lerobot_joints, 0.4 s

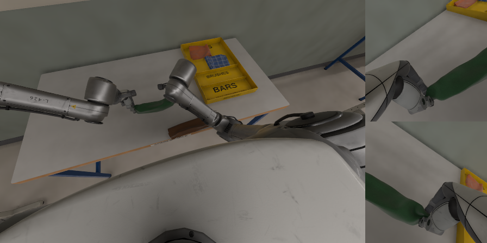R joints 21 13 -35 128 9 -115 51, 498 -97 932, -20 8 -98, 98 -4 -20, 0, tips 17 39 134, 19 54 135, 7 48 68, -12 46 60. L joints 89 54 -118 134 35 -59 120, 504 116 931, -21 -6 -98, -98 3 21, 0, tips 16 -37 135, 19 -53 135, 7 -49 68, -11 -47 60. Torso joints 785. Base. Camera 114 -18 1462, 41 -14 -90, -31 -95 0
{"right_j1.pos": 21.1, "right_j2.pos": 13.2, "right_j3.pos": -34.8, "right_j4.pos": 128.1, "right_j5.pos": 9.0, "right_j6.pos": -115.1, "right_j7.pos": 50.5, "right_grip.pos": 0, "right_thumb_x.pos": 16.6, "right_thumb_y.pos": 38.7, "right_thumb_z.pos": 134.5, "right_index_x.pos": 18.7, "right_index_y.pos": 53.5, "right_index_z.pos": 135.1, "right_middle_x.pos": 6.6, "right_middle_y.pos": 48.3, "right_middle_z.pos": 68.0, "right_ring_x.pos": -11.6, "right_ring_y.pos": 46.4, "right_ring_z.pos": 59.9, "left_j1.pos": 88.8, "left_j2.pos": 53.9, "left_j3.pos": -117.9, "left_j4.pos": 133.6, "left_j5.pos": 34.6, "left_j6.pos": -59.1, "left_j7.pos": 119.6, "left_grip.pos": 0, "left_thumb_x.pos": 16.3, "left_thumb_y.pos": -37.3, "left_thumb_z.pos": 134.6, "left_index_x.pos": 18.7, "left_index_y.pos": -52.8, "left_index_z.pos": 134.9, "left_middle_x.pos": 6.5, "left_middle_y.pos": -48.6, "left_middle_z.pos": 67.8, "left_ring_x.pos": -10.7, "left_ring_y.pos": -46.9, "left_ring_z.pos": 60.1, "t1.pos": 784.7, "forward.pos": 0.0, "left.pos": 0.0, "turn_left.pos": 0.0}

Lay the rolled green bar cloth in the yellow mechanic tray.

{"right_j1.pos": 21.1, "right_j2.pos": 13.3, "right_j3.pos": -34.7, "right_j4.pos": 128.2, "right_j5.pos": 9.1, "right_j6.pos": -115.2, "right_j7.pos": 50.5, "right_grip.pos": 0, "right_thumb_x.pos": 22.5, "right_thumb_y.pos": 81.4, "right_thumb_z.pos": 110.7, "right_index_x.pos": 27.3, "right_index_y.pos": 11.8, "right_index_z.pos": 106.2, "right_middle_x.pos": 6.6, "right_middle_y.pos": 48.1, "right_middle_z.pos": 68.2, "right_ring_x.pos": -11.6, "right_ring_y.pos": 46.5, "right_ring_z.pos": 59.8, "left_j1.pos": 88.9, "left_j2.pos": 53.9, "left_j3.pos": -117.9, "left_j4.pos": 133.7, "left_j5.pos": 34.7, "left_j6.pos": -59.1, "left_j7.pos": 119.5, "left_grip.pos": 0, "left_thumb_x.pos": 22.2, "left_thumb_y.pos": -81.6, "left_thumb_z.pos": 111.6, "left_index_x.pos": 27.3, "left_index_y.pos": -11.9, "left_index_z.pos": 106.9, "left_middle_x.pos": 6.5, "left_middle_y.pos": -48.1, "left_middle_z.pos": 68.2, "left_ring_x.pos": -10.7, "left_ring_y.pos": -47.0, "left_ring_z.pos": 60.1, "t1.pos": 784.8, "forward.pos": 0.5, "left.pos": -9.2, "turn_left.pos": 0.0}
